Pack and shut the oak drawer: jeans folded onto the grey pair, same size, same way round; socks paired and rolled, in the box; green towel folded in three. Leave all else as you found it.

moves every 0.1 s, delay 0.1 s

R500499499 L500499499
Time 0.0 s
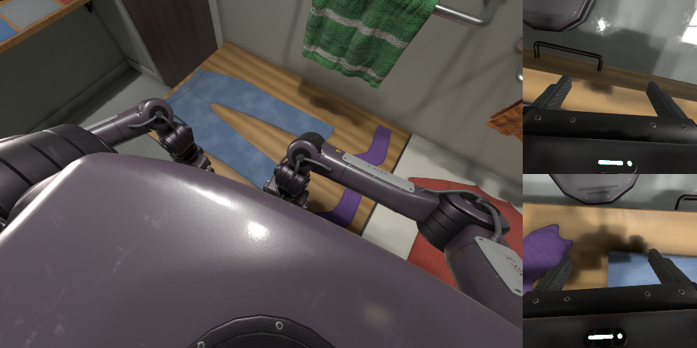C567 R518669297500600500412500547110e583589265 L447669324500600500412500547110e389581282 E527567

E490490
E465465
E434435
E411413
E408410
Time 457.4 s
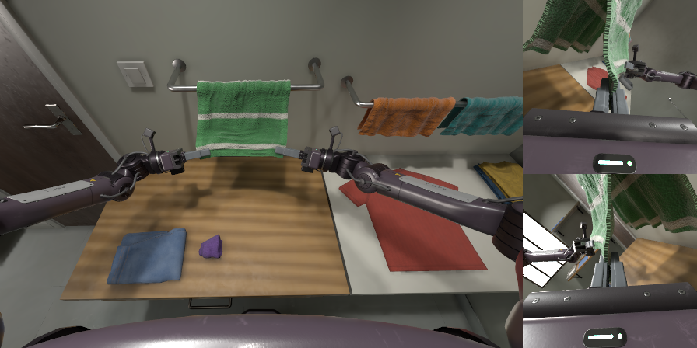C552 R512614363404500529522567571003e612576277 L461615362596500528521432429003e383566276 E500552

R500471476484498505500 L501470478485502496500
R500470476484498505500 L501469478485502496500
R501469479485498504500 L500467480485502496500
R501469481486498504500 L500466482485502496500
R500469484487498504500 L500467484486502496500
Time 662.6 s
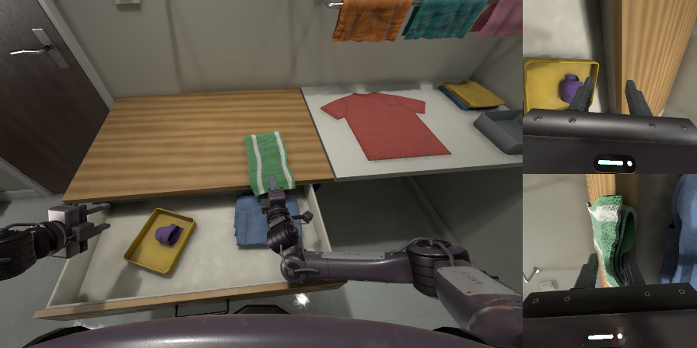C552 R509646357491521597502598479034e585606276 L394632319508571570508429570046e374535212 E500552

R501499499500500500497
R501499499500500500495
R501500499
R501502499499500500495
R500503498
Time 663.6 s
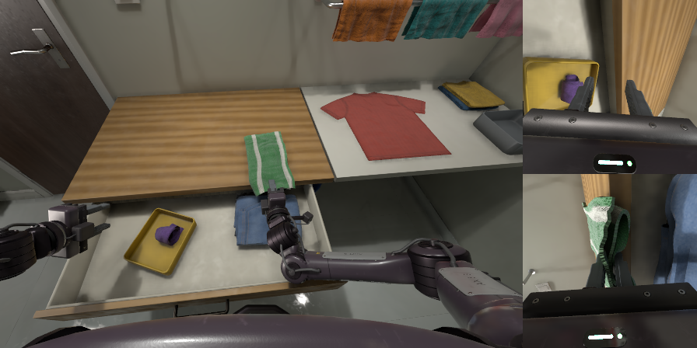C552 R509647356491524597502597476013e585606276 L394632319508571570508429570046e374535212 E500552

hold
R501500499500500500497
hold
hold
hold
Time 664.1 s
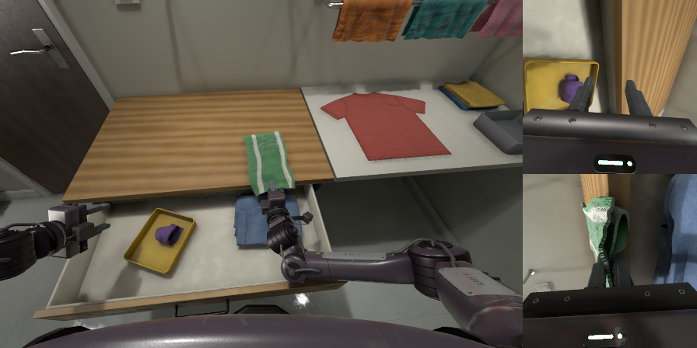C552 R509647356491524597502597476009e585606276 L394632319508571570508429570046e374535212 E500552

R501499499500500500497
R501499499500500500505
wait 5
R501493498497500500500e503495505
R501486497495500499500
R501482498494500499500
R501482498494500500500
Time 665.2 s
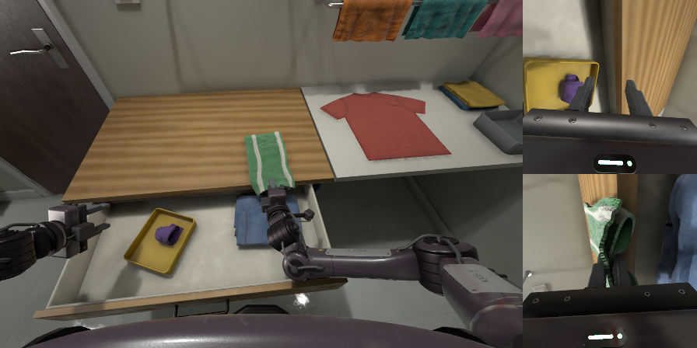C552 R509643356491530595503595470010e588603277 L394632319508571570508429570046e374535212 E500552

R501481498494500500500
R500480498495500499500
R500480499495500499500
R500480499495500500500
R501478499495500500500
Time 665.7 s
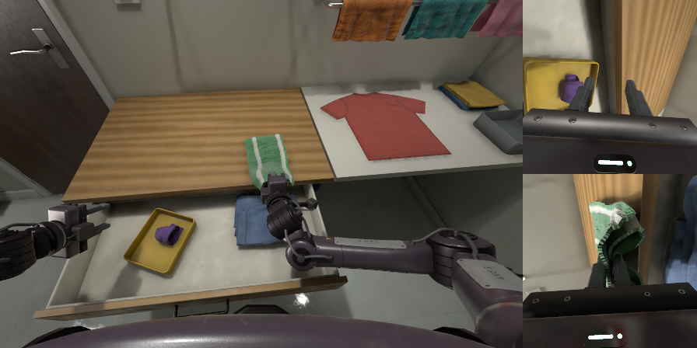C552 R509632355492540591504592460010e592599279 L394632319508571570508429570046e374535212 E500552

R502478500495500500500
R501478500496500500500
R501477500496500500500
R500477501496500500500
R500476502496500500500
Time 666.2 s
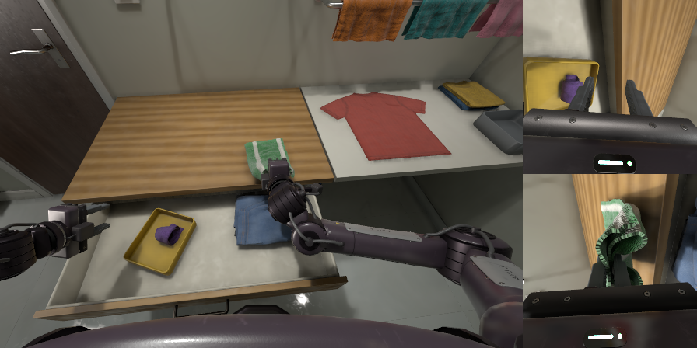C552 R509620356492547588504588453010e595597279 L394632319508571570508429570046e374535212 E500552

R500475502496500500500
R500474503496500500500
R500474503497500499500
R501475503498500499500
R501484502
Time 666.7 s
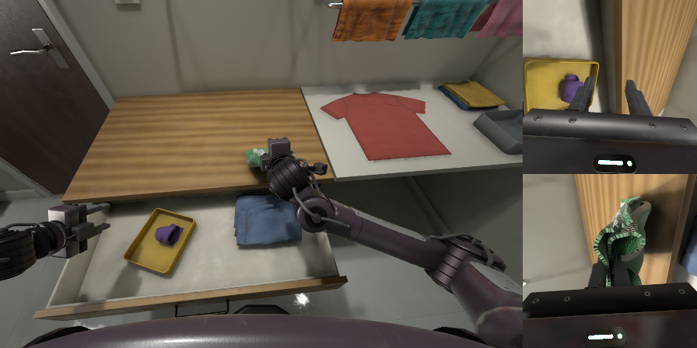C552 R509607358492552585505585448010e591602276 L394632319508571570508429570046e374535212 E500552

hold
R501499499
hold
R500499498499500500500
hold
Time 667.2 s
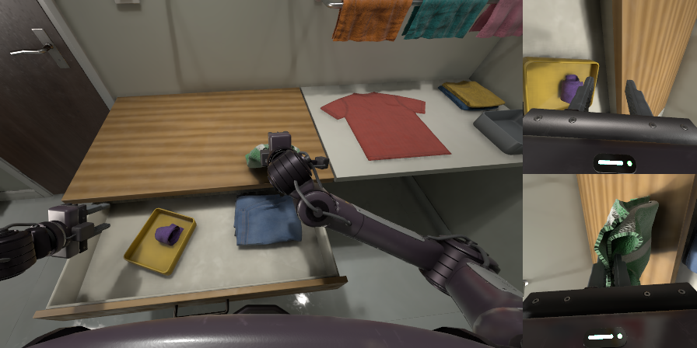C552 R509605358492553584505585447010e590603276 L394632319508571570508429570046e374535212 E500552

R501496499e498498500 L501496499e500499500
R501489499e499490500 L501488499e500492500
R501481499e498484500 L501480499e500483500
R501476498e497482500 L501475499e500479500
R501474499e496482501 L501474499e500479499
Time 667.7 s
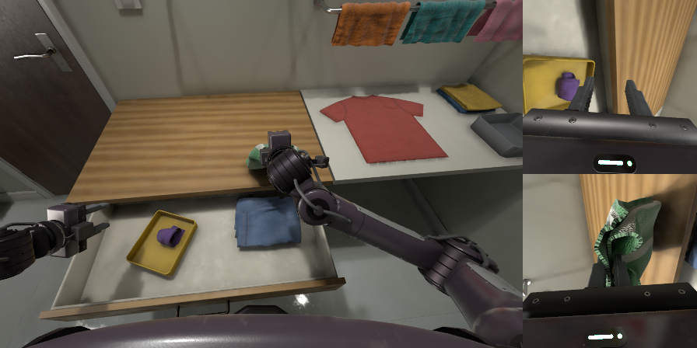C552 R509604358492553584505585447010e590603276 L394630319508571570508429570046e375535211 E500552

R501477499e497482500 L501477499e500480500
R501483499e499481500 L501483499e498482503
R501490499e500484499 L501490499e497487506
Re499493499
hold
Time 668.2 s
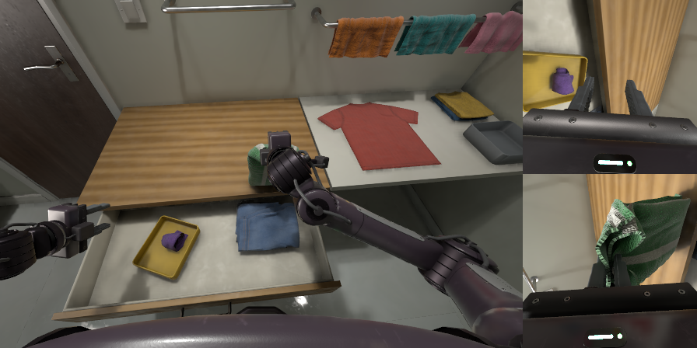C552 R509606359492553584505585447010e590603276 L394632319508571570508429570046e374536211 E500552

hold
hold
hold
hold
hold
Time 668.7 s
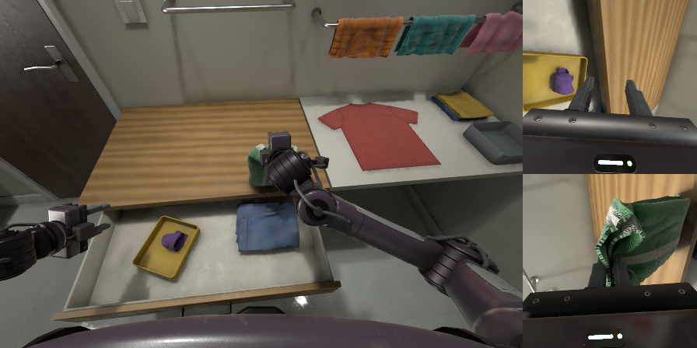C552 R509606359492553584505585447010e590603276 L394632318508571570508429570046e374536211 E500552

hold
hold
hold
hold
hold
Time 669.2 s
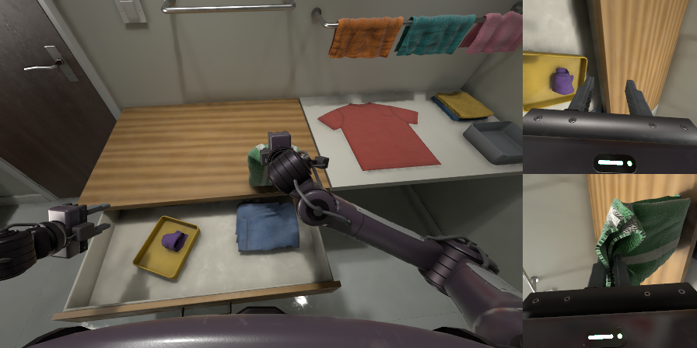C552 R509606359492553584505585447010e590603276 L394632318508571570508429570046e374536211 E500552

hold
B499502500
B495509500
B488520501
B481532501
B475541501
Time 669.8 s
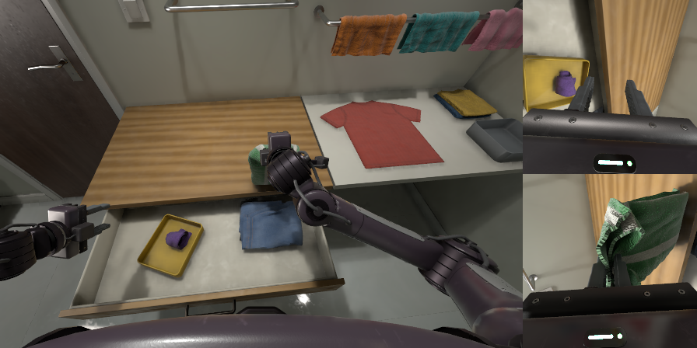C552 R508606358492553584505585447010e588602275 L393631318508571570509429570046e372535210 E500552

B471548501
B469551502
B469552502
B471550502
B474545501
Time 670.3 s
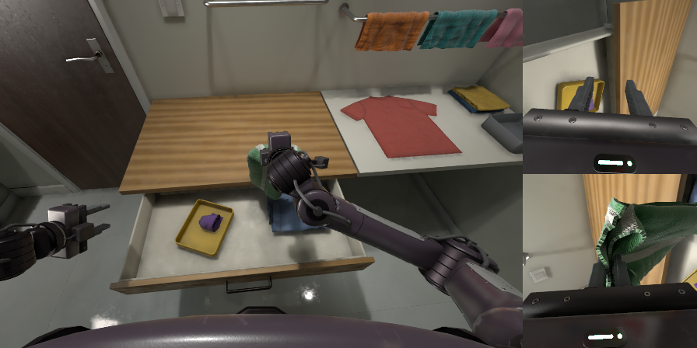C552 R509605359493553584505585447010e591603276 L394632319508571570508429570046e375536212 E500552

L502499500 B478537501
B483527501
B490516501
hold
hold
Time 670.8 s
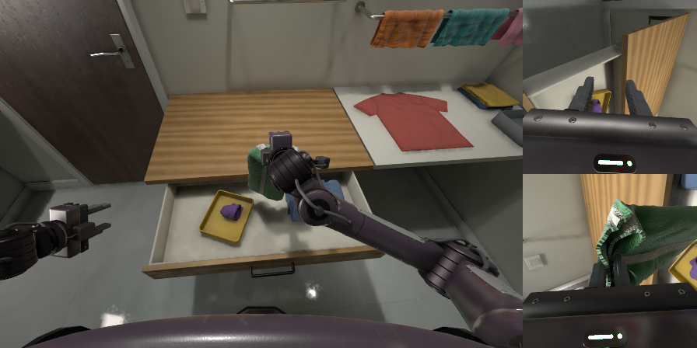C552 R510606359492553584505585447010e591604276 L395632319508571570508429570046e375536212 E500552

hold
hold
hold
hold
hold
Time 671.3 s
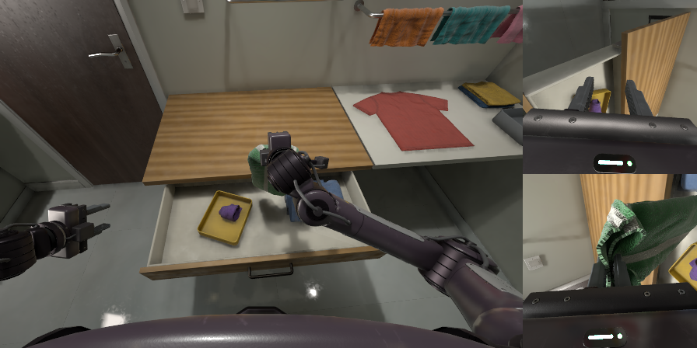C552 R509605359492553584505585447010e590603276 L394632318508571570508429570046e375536211 E500552

R502500499
hold
hold
hold
hold
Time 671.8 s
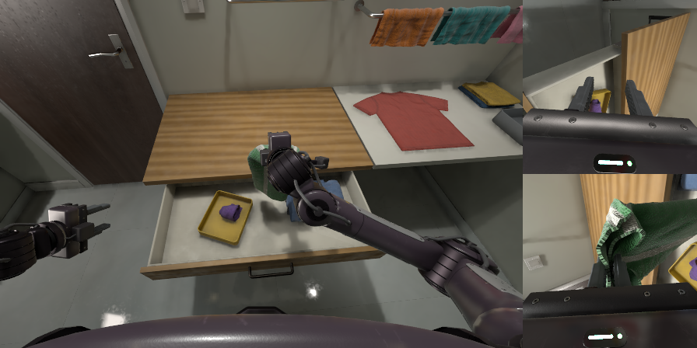C552 R509606358492553584505585447010e590603276 L394632318508571570508429570046e374536211 E500552

hold
hold
hold
hold
hold
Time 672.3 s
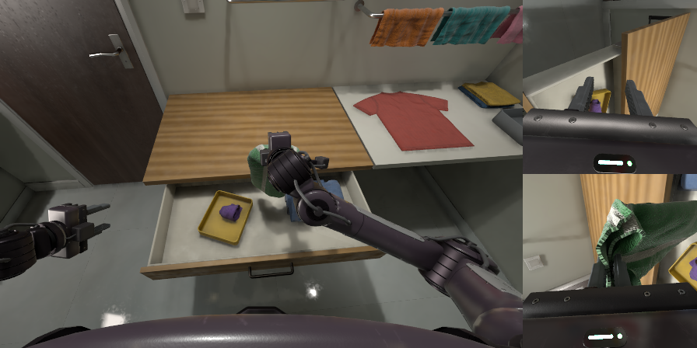C552 R509606359492553584505585447010e590603276 L394632318508571570508429570046e374536211 E500552

hold
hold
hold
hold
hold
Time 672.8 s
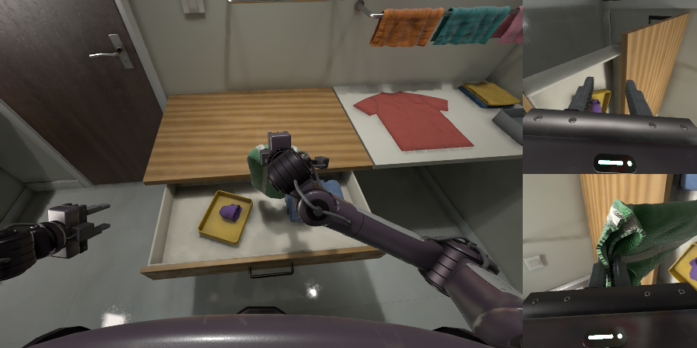C552 R509606359492553584505585447010e590603276 L394632318508571570508429570046e374536211 E500552

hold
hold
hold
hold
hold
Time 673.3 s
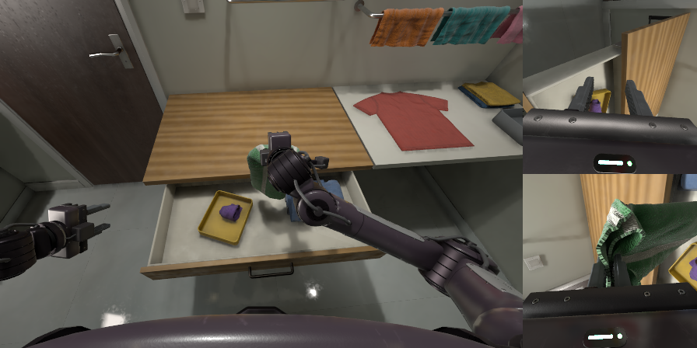C552 R509606359492553584505585447010e590603276 L394632318508571570508429570046e374536211 E500552

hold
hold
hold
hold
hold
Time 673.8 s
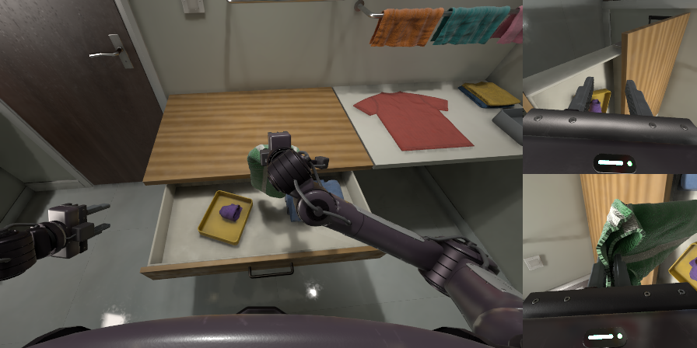C552 R509606359492553584505585447010e590603276 L394632318508571570508429570046e374536211 E500552

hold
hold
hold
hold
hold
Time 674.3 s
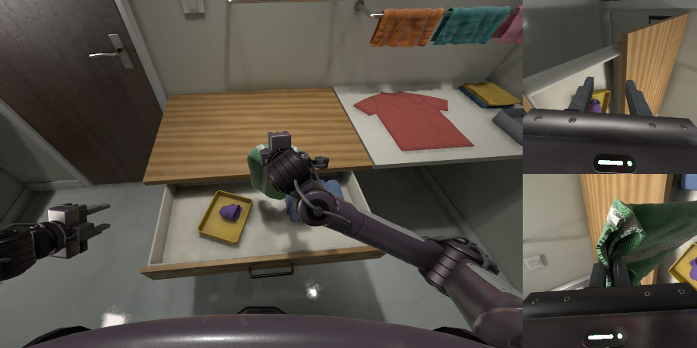C552 R509606359492553584505585447010e590603276 L394632318508571570508429570046e374536211 E500552

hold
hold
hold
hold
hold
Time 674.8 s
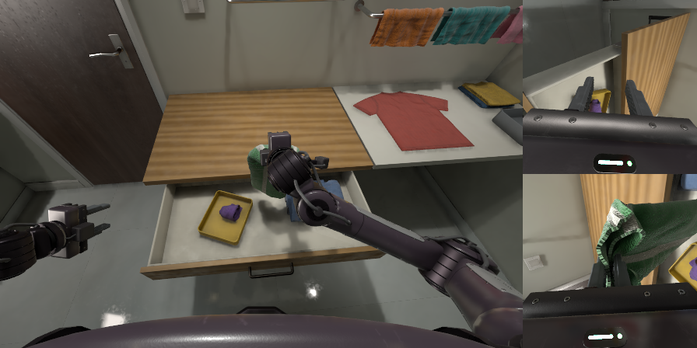C552 R509606359492553584505585447010e590603276 L394632318508571570508429570046e374536211 E500552

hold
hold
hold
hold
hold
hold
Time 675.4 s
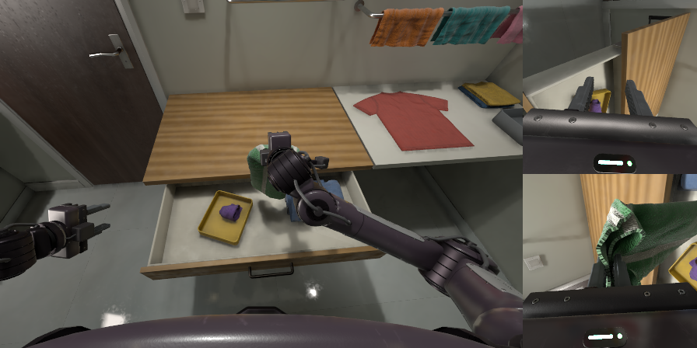C552 R509606359492553584505585447010e590603276 L394632318508571570508429570046e374536211 E500552

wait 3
R501508500
R501517501500501500500
R501521501499501500500
R501519503
R500517503
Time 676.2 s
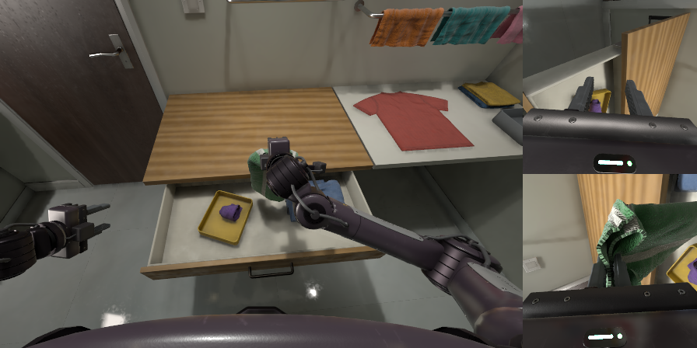C552 R509613360493554584505584446010e591603275 L394632318508571570508429570046e374536211 E500552

R500515504499500501500
R500514505
R500513507499500500500
R500512509498500500500
R500511511
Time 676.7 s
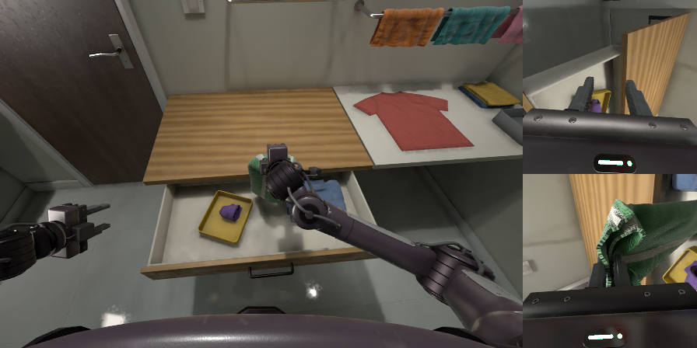C552 R509621364493555583504584445010e587607272 L394632318508571570508429570046e374536211 E500552

R500511513499500500500
R500510515499500500500
R499509517498500500500
R499508518498500500500
R499507519498500500500
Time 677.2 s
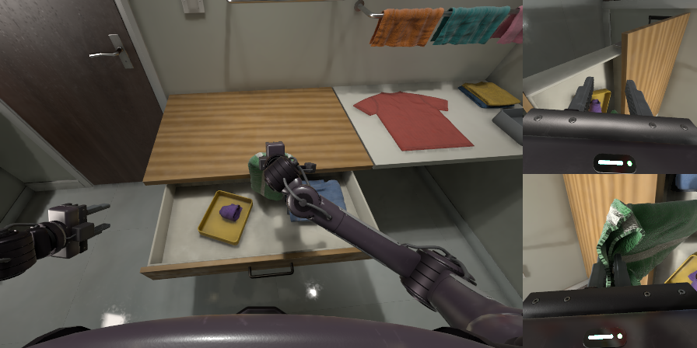C552 R508627372493557582504582443010e581610272 L394632318508571570508429570046e374536211 E500552

R499505519
R500502511499500500500
R501500503
hold
hold
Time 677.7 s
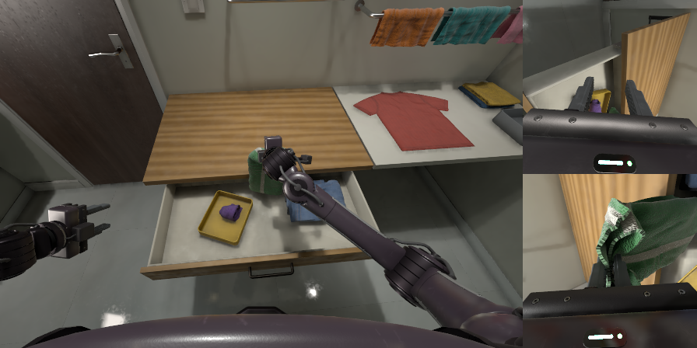C552 R508630379493559581505581441010e577611274 L394632318508571570508429570046e375536211 E500552

hold
hold
hold
hold
hold
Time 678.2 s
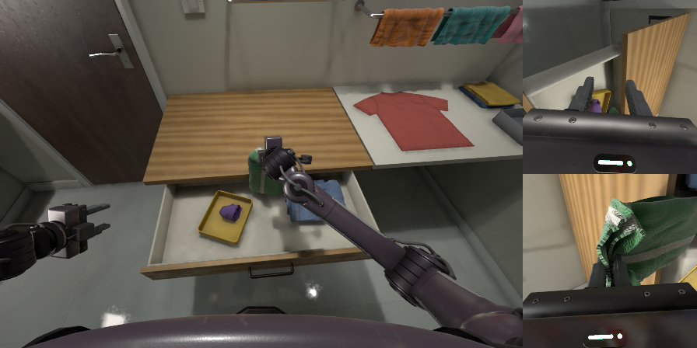C552 R508630379493559581505581441010e577611274 L394632318508571570508429570046e374536211 E500552

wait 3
R503503499
R506507498499500500500
R506510497
R505510496498500500500
R503509493
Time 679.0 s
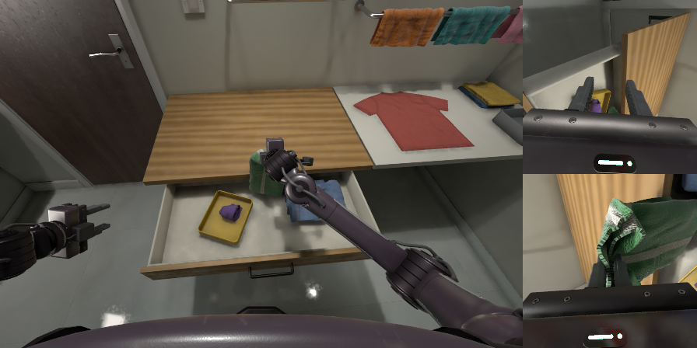C552 R509633379493560580505580441010e578611272 L394632318508571570508429570046e374536211 E500552

R502508491498500500500
R502509487498500500500
R503509484497500500500
R503509483
R503508482497500499500
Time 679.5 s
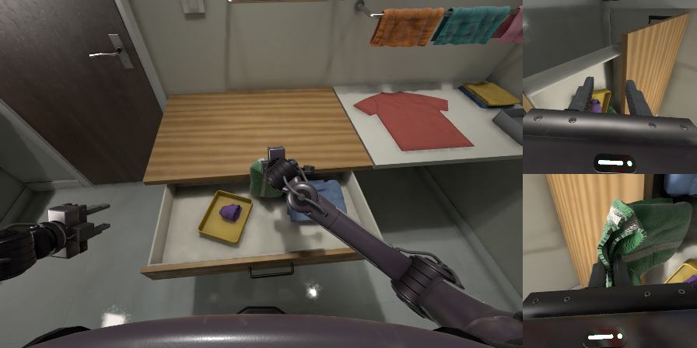C552 R510638373493563578505578437009e580612268 L394632318508571570508429570046e374536211 E500552

R502509481497500499500
R502510482497500500500
R502511484497500500500
R502512485497500500500
R502512485497500500500
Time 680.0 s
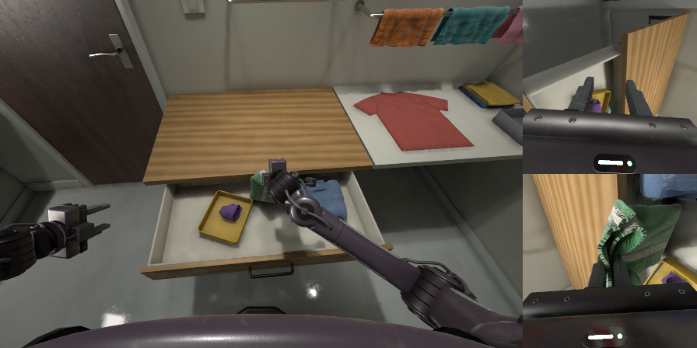C552 R511644364494567574505575434009e583613264 L394632318508571570508429570046e374536211 E500552

R502513484497500500500
R502513485497500500500
R502514485497500500500
R502515485497500500500
R502514486497500499500
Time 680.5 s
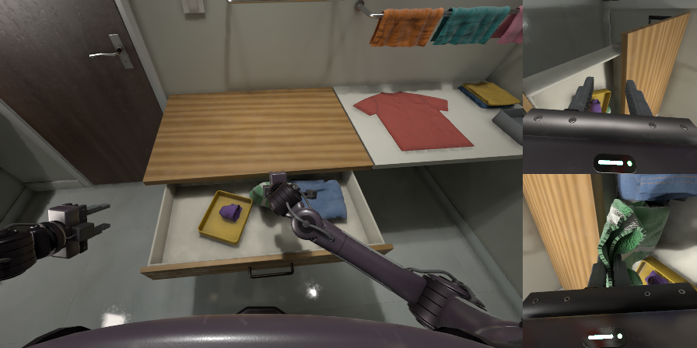C552 R512652356494570571505571430009e586614260 L394632319508571570508429570046e374536211 E500552

R501508491
R501503496499500500500
hold
hold
hold
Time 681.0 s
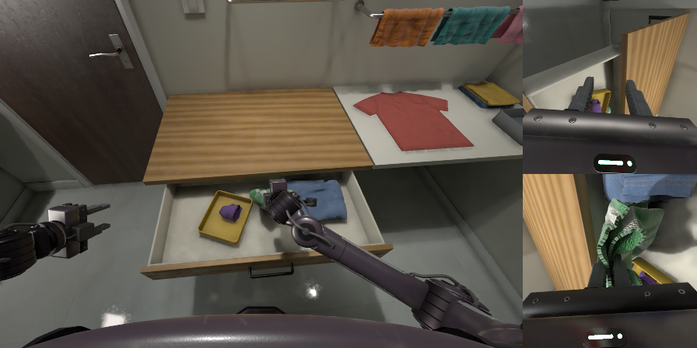C552 R512655353494572569506569428009e586614259 L394632319508571570508429570046e374536211 E500552

hold
R500489503496500500500
R499479507493500500500
R499476509492500499500
R500478509492500499500
R501479509492501499500
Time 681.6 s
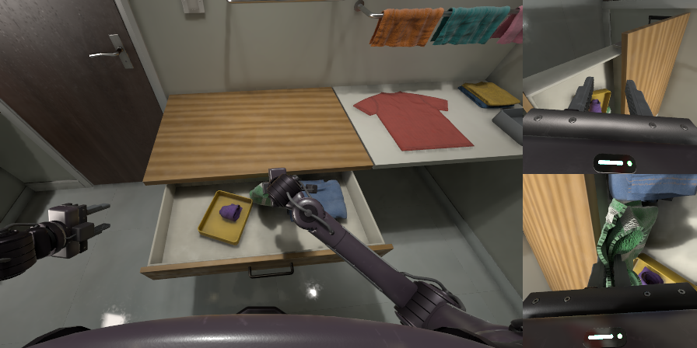C552 R511646357495579561507561421009e576618259 L394632319508571570508429570046e374536211 E500552

R501480509492501499500
R500480510492500499500
R499481510492500500500
R499481511492500500500
R500481511491500499500
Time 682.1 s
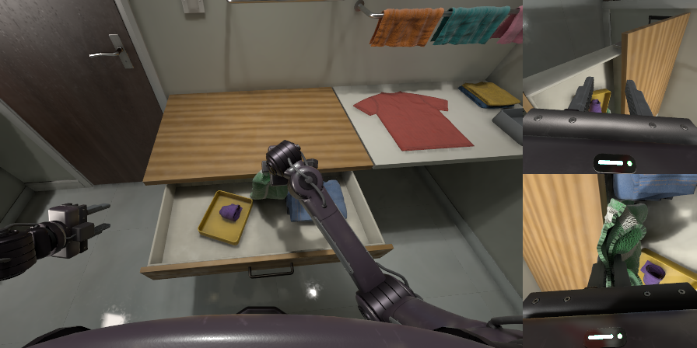C552 R511636363496588548507548413009e558618264 L394632318508571570508429570046e375536211 E500552

R500480512491500499500
R499480512491500499500
R499482512491500499500
R500485512492500499500
R500488511493500500500
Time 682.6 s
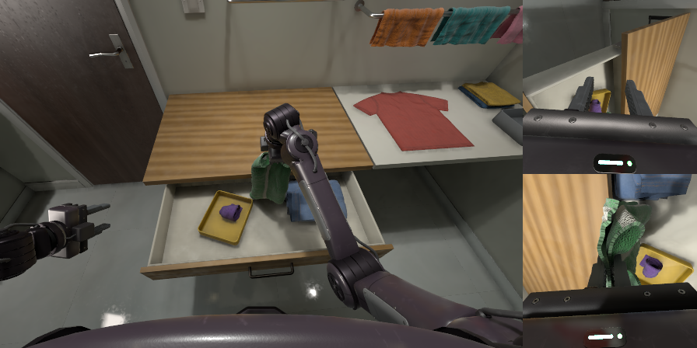C552 R510626370498594533508533406009e546611276 L394632318508571570508429570046e375536211 E500552

R500492510494500500500
R500496510495500499500
R500499509496500499500
R500501508496500500500
R500503507497500500500
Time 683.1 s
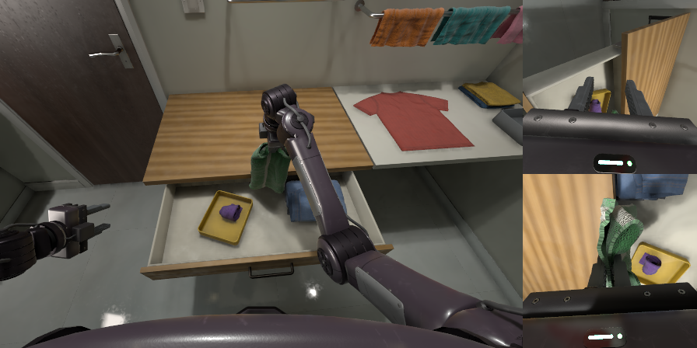C552 R510625376498597524508524403009e542604284 L394632318508571570508429570046e375536211 E500552

hold
R501500500
hold
hold
hold
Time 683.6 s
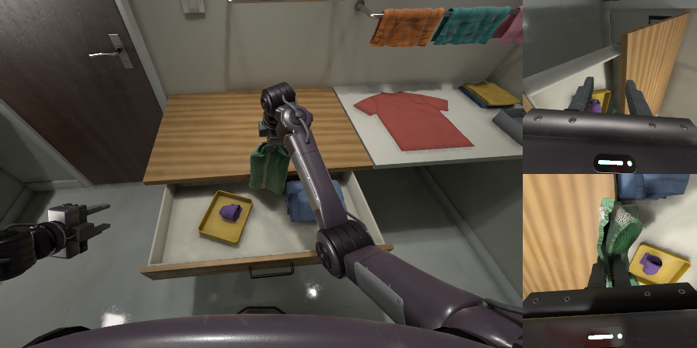C552 R510626377498597523508523403009e541603285 L394632318508571570508429570046e375536211 E500552

hold
R502499500
hold
hold
hold
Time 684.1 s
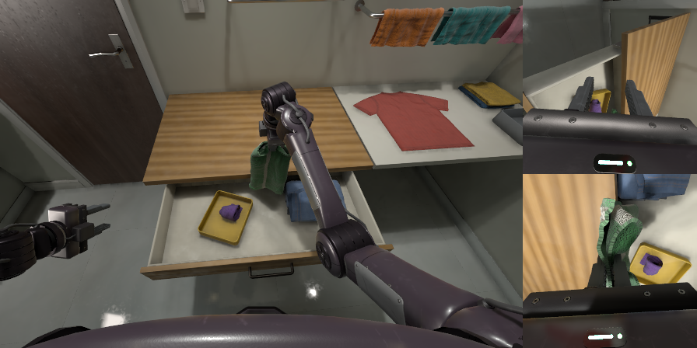C552 R510626377498597523508523403009e542603285 L394632318508571570508429570046e375536211 E500552

hold
hold
hold
hold
hold
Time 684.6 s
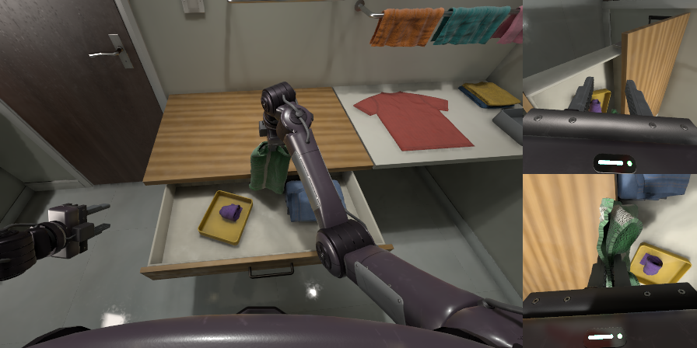C552 R510626377498597523508523403009e542603285 L394632318508571570508429570046e375536211 E500552

hold
hold
hold
hold
R501504497498500500500
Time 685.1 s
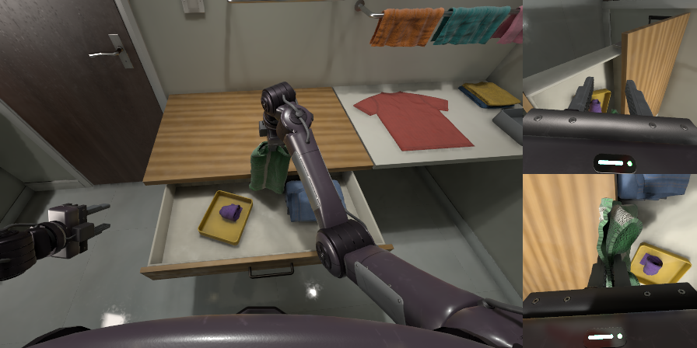C552 R510626377498597523508523403009e542603285 L394632318508571570508429570046e375536211 E500552

R501509495497500500500
R502511494497500500500
R502509492
R502507488498500500500
R502506483
